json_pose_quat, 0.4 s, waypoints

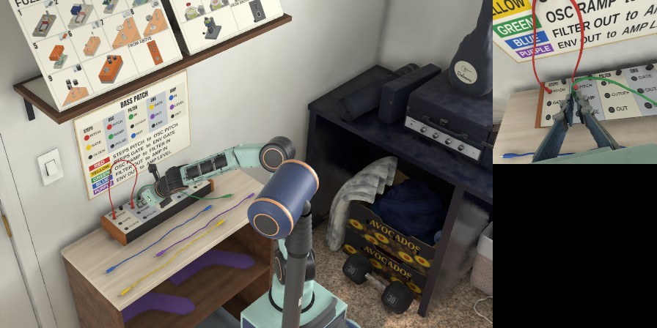R 620 148 104, 67 9 -74, 12 -99 -1, 9. Base. Camera -744 1004 1532, 55 -56 -62, -70 -71 1
{"arm": {"position": [0.620, 0.148, 0.104], "rotation": [0.026, -0.932, -0.054, -0.359], "gripper": 0.009}, "base": [0.000, 0.000, 0.000]}

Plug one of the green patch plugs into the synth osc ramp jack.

{"arm": {"position": [0.620, 0.148, 0.097], "rotation": [0.017, -0.933, -0.057, -0.356], "gripper": 0.000}}
